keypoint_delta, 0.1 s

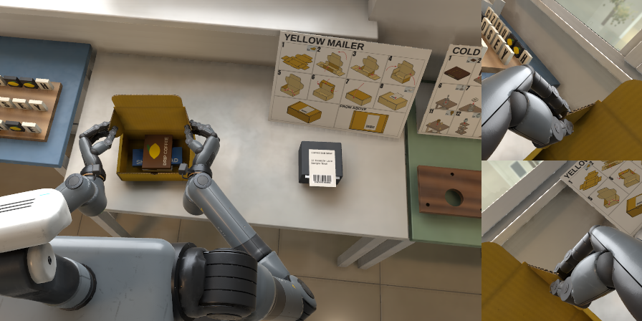R -126 1138 558, -56 22 80, 82 0 58, 0, tips 17 37 123, 24 52 125, 6 52 123, -13 50 121. L -353 1138 553, 55 24 80, 83 1 -56, 0, tips 17 -37 123, 24 -53 125, 6 -52 125, -13 -50 120. Base. Camera 1298, 1 93 37, 100 -1 0

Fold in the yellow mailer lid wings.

R480500497502498502502499501t502518493i499489495m500498499r500499500 L520501498501498500493498505t501483494i499511495m500505498r500500500 B500500500
